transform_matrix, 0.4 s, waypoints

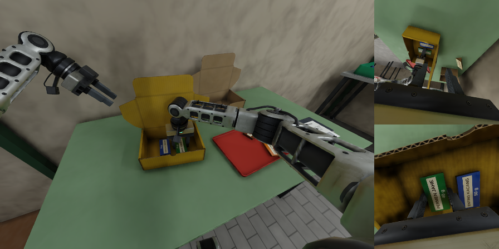R 494 -66 798, -1 0 -100, 2 100 0, 51. L 582 175 1020, -4 -61 -79, 100 -1 -4, 44. Base. Head -12 41. Camera 122 -17 1253, 74 -16 -66, -21 -98 0
right matrix: -1.000 0.023 -0.006 0.494 0.023 1.000 -0.003 -0.066 0.006 -0.003 -1.000 0.798; gripper: 0.051
left matrix: -0.010 0.999 -0.036 0.582 0.791 -0.014 -0.612 0.175 -0.612 -0.035 -0.790 1.020; gripper: 0.044
base: 0.000 0.000 0.000
head: -0.208 0.720

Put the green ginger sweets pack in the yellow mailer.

right matrix: -1.000 0.022 -0.005 0.494 0.022 1.000 -0.002 -0.066 0.005 -0.002 -1.000 0.798; gripper: 0.066
left matrix: -0.010 0.999 -0.037 0.582 0.791 -0.014 -0.612 0.175 -0.612 -0.035 -0.790 1.020
base: 0.000 0.000 -0.001
head: -0.211 0.720
